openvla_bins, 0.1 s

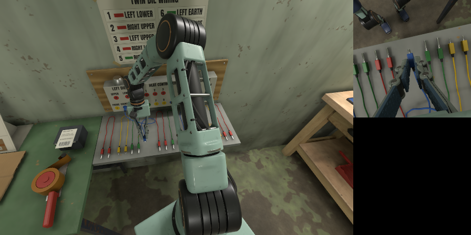R -168 88 801, 4 85 53, -98 14 -15, 12. Camera 748, 0 -67 -74

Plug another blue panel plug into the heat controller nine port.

133 119 119 128 149 151 0
